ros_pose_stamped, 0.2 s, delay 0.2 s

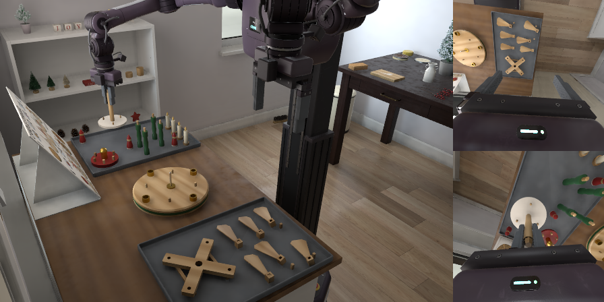R 482 -459 171, 0 -1 -100, -49 87 0, 15. L 413 397 434, 0 0 -100, 0 100 0, 110. Base. Camera 884 911 747, -49 -71 -50, -83 56 2
right_pose: {position: {x: 0.4819, y: -0.4594, z: 0.1712}, orientation: {x: 0.253, y: -0.968, z: 0.003, w: 0.001}}
right_gripper: {position: 0.0152}
left_pose: {position: {x: 0.4130, y: 0.3969, z: 0.4341}, orientation: {x: 0.000, y: -1.000, z: 0.000, w: 0.001}}
left_gripper: {position: 0.1100}
base: {forward: 0.0000, left: 0.0000, turn_left: 0.000}

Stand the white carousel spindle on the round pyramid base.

right_pose: {position: {x: 0.4791, y: -0.3978, z: 0.2267}, orientation: {x: 0.253, y: -0.968, z: 0.002, w: 0.002}}
right_gripper: {position: 0.0000}
left_pose: {position: {x: 0.4132, y: 0.3968, z: 0.4341}, orientation: {x: 0.000, y: -1.000, z: 0.000, w: 0.000}}
base: {forward: 0.0001, left: 0.0000, turn_left: 0.000}
